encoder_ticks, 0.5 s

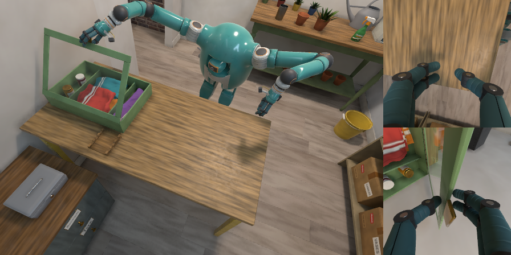R joints 112 98 -71 86 60 -64 19, 647 -567 399, 76 -43 -48, 62 26 75, 18, tips 0 -18 146, 12 17 147, -12 17 147. L joints 96 118 -62 125 -65 75 -136, 392 363 223, 21 -17 -96, -96 -22 -17, 25, tips 0 22 146, 12 -20 147, -12 -21 146. Torso joints 419. Base. Camera 1226 311 1021, -54 -21 -81, -48 87 9
3325,3158,1243,3029,2728,1321,2268,18,0,-18,146,12,17,147,-12,17,147,3142,3395,1344,3468,1313,2905,502,25,0,22,146,12,-20,147,-12,-21,146,419,0,0,2048

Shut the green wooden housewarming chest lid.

3290,3232,1246,3106,2783,1327,2324,18,0,-18,145,12,17,147,-12,17,147,3142,3395,1344,3468,1313,2905,502,26,0,22,146,12,-21,146,-12,-21,147,419,0,0,2048
